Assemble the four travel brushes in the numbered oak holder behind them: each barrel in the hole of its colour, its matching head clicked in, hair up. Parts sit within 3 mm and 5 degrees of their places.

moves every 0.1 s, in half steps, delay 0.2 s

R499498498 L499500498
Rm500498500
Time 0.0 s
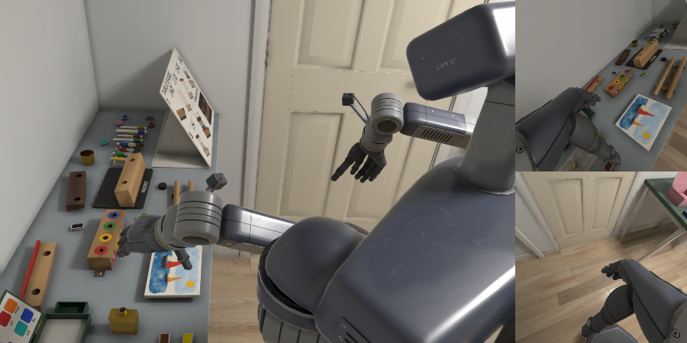C533 R566649483455589500562532571096t515488623i521606624m504606625r487607622l472604602e649606460 L463650407505596528591508458096t515512623i521394624m504394625r487393622l472396602e550636397

Ri498500500m500481499r500489501l500498501
R500498496i496500500m500456485r500458494l502476507
Ri495500500m502444462r502436467l506446496 L500498496
Rm502457456r503447447l507438468
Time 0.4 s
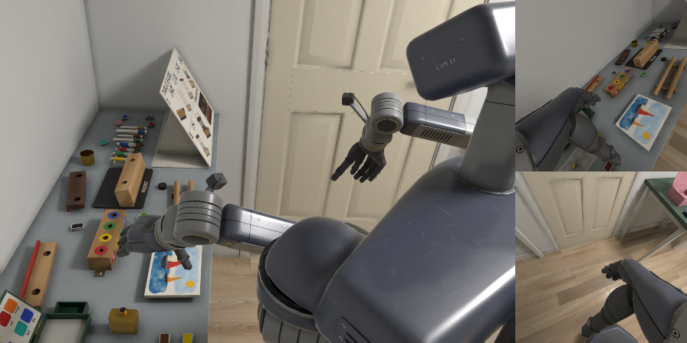C533 R566649484455589500562532571096t515488623i520606624m504595625r487601622l472603603e649606460 L463650407505596528591508458096t515512623i521394624m504394625r487393622l472396602e550636397

Ri498500500m502481467r502475452l504460454
Rm501495486
Rm500498493l501500485
Rm500500495r500500498l501500497
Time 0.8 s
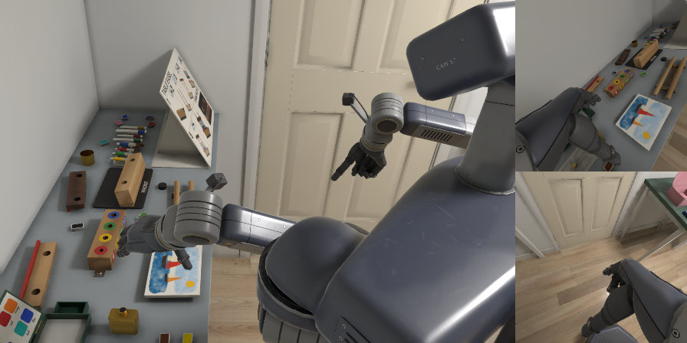C533 R566649483455589500562532571072t515488623i516605624m506544579r490540569l478539566e649606460 L463650407504596528591508458096t515512623i521394624m504394625r487393622l472396602e550636397

R499496498l501500498 L499496498
R499484498e498486501 L499486498e500486500
R498470496l501500498e498470501 L498472496e502472499
R500460496l500500498e498460501 L500460496e500460500
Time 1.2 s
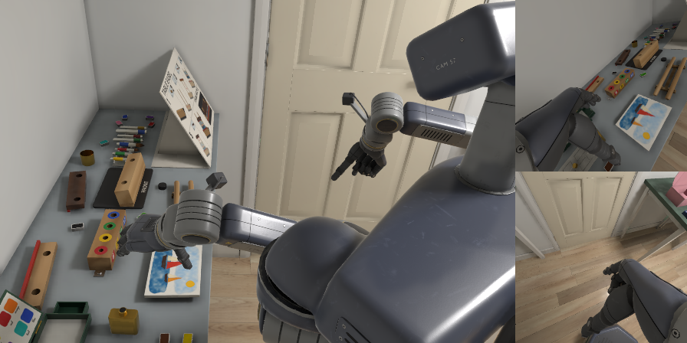C533 R566649483455589500562532571072t515488623i516605624m506544574r490540567l479539562e649606460 L463649407504596528591508458096t515512623i521394624m504394625r487393622l472396602e550636397

R500452496e498458501 L500452496e497456503
R501446497e498456501 L499448498e495454504
R499452498e498458501 L499454498e498458501
R499456498e498458501 L498458496e500458500
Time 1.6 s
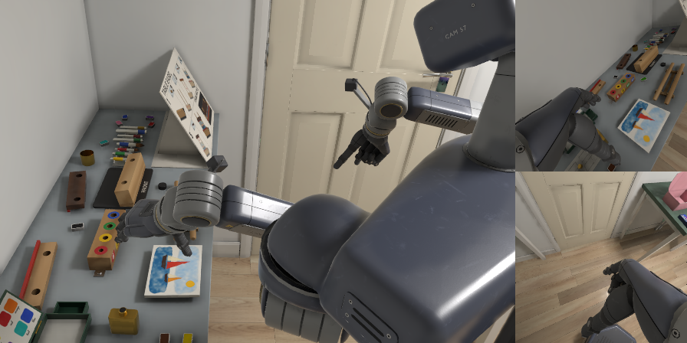C533 R567639483455589500562532571072t515488623i516605624m506544574r490540567l478539560e649598460 L463640407505596528591508458096t515512623i521394624m504394625r487393622l472396602e549627398

R498458496e498458501 L498460496e500458500
R498460496e498460501 L500460496e500460500
R498460496e498462501 L501460497e500462500
R499462498e498464501 L499462498e500462500
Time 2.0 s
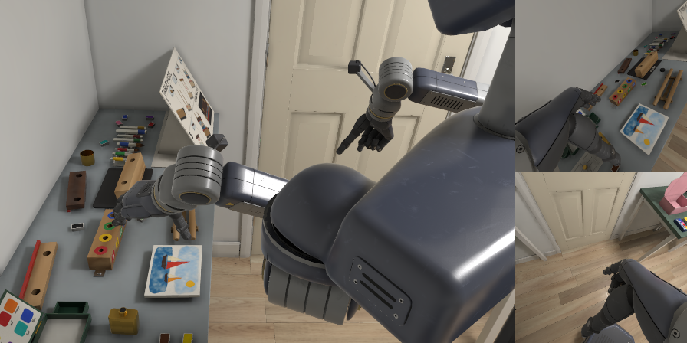C533 R566629483455589500562532571072t515488623i516605624m506544574r490540567l478539560e649588460 L463630407505596528591508458096t515512623i521394624m504394625r487393622l472396602e549618398

R501462497e500462500 L499462498e500462500
R500460496e500462500 L498462496e500462500
R498458496e498462501 L500460496e500462500
R498466496e498464501 L500466496e503466497
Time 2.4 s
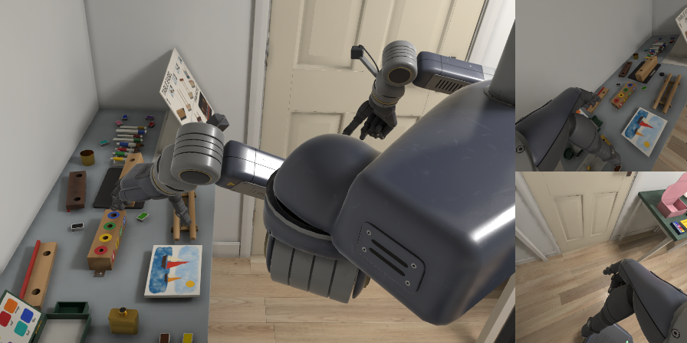C533 R567620483455589500562532571072t515488623i516605624m506544574r490540567l478539560e649578460 L463621407505596528591508458096t515512623i521394624m504394625r487393622l472396602e549607398

R501478497e500472500 L499478498e506474493
R501490497
hold
hold
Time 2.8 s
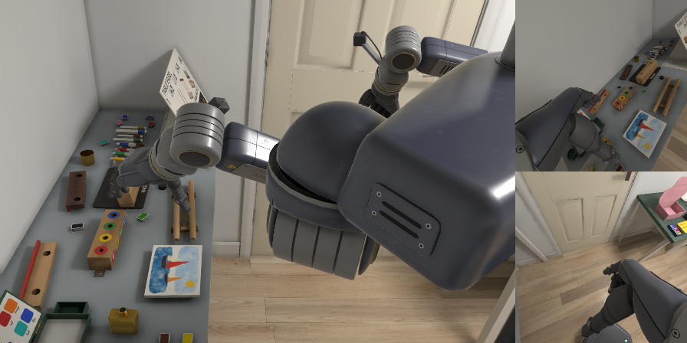C533 R566615483454589500562532571072t515488623i516605624m506544574r490540567l478539560e649572460 L463616407504596528591508458096t515512623i521394624m504394625r487393622l472396602e550602397

hold
L500498496
hold
B500498503
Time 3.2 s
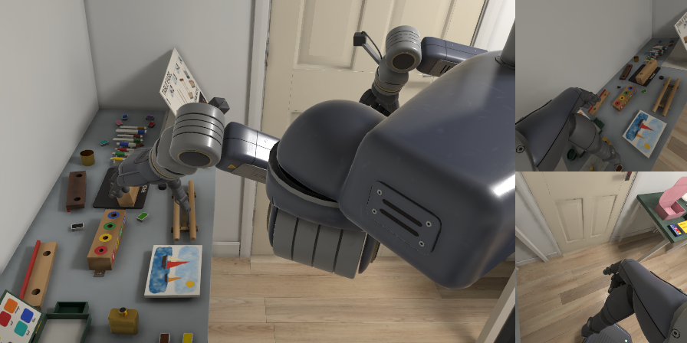C533 R566615484455589500562532571072t515488623i516605624m506544574r490540567l478539560e649572460 L463616407504596528591508458096t515512623i521394624m504394625r487393622l472396602e550602397

B501494507
B502489512
B503485516
B503481521
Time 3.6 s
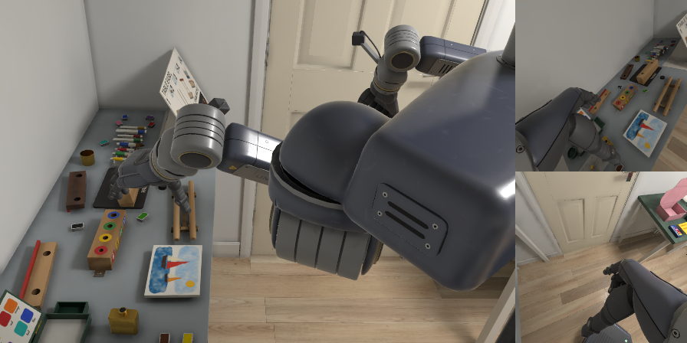C533 R565615484455589499561532573072t515488623i516605624m506544574r490540567l478539560e649572463 L464616406504596528591508460096t515512623i521394624m504394625r487393622l472396602e551602398

B504477525
B505473530
B505469534
B506466538
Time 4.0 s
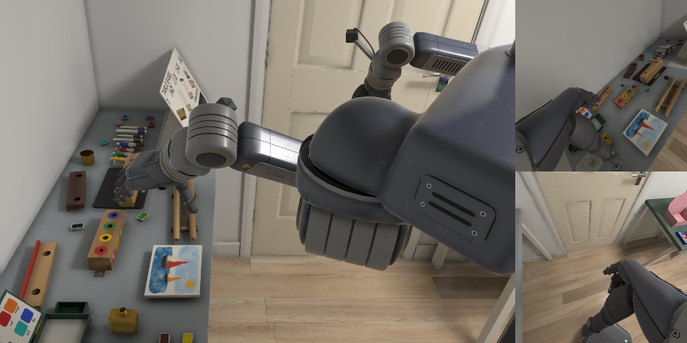C533 R563615490455589496556532576072t515488623i516605624m506544574r490540567l478539560e647572472 L466616405502596528594508466096t515512623i521394624m504394625r487393622l472396602e553602402

B507462541
B508459545
B509456549
B509453552
